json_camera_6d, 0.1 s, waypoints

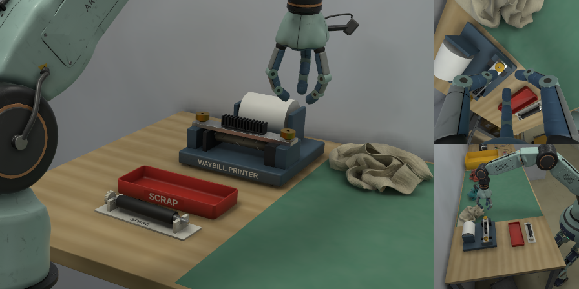R 147 -93 1292, -1 90 43, -28 41 -87, 35, tips 0 -26 146, 22 13 146, -22 13 146. Base. Camera 519, 4 -94 -34
{"arm": {"position": [0.147, -0.093, 1.292], "rotation": [0.959, 0.128, -0.252, -0.282, 0.406, -0.869], "gripper": 0.035, "thumb": [0.000, -0.026, 0.146], "index": [0.022, 0.013, 0.146], "middle": [-0.022, 0.013, 0.146]}, "base": [0.000, 0.000, 0.000]}

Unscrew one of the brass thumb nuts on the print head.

{"arm": {"position": [0.149, -0.089, 1.324], "rotation": [0.911, 0.169, -0.376, -0.411, 0.305, -0.859], "gripper": 0.036, "thumb": [0.000, -0.026, 0.146], "index": [0.023, 0.013, 0.146], "middle": [-0.023, 0.014, 0.146]}, "base": [0.000, 0.000, 0.000]}
